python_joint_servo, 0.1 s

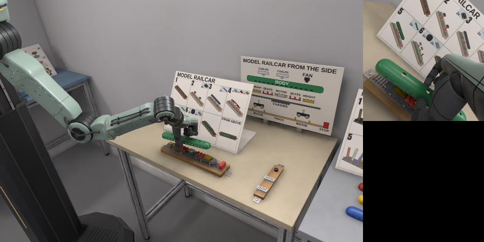R joints -7 27 83 35 -93 -62, 638 194 75, 0 1 -100, 24 97 1, 17, tips 23 31 129, 23 80 130, 8 54 75, -14 52 68. Torso joints 706. Base. Camera 976 -675 723, -32 80 -51, 95 30 -12
arm.servo_j([-0.122, 0.465, 1.447, 0.609, -1.628, -1.078])
arm.gripper.move(0.017)
arm.move_thumb(0.023, 0.031, 0.129)
arm.move_index(0.023, 0.080, 0.130)
arm.move_middle(0.008, 0.054, 0.075)
arm.move_ring(-0.014, 0.052, 0.068)
torso.move(0.706)
base.move(0.000, 0.000, 0.000)

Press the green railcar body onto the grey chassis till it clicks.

arm.servo_j([-0.092, 0.488, 1.372, 0.588, -1.547, -1.052])
arm.gripper.move(0.002)
arm.move_thumb(0.023, 0.040, 0.125)
arm.move_index(0.025, 0.069, 0.126)
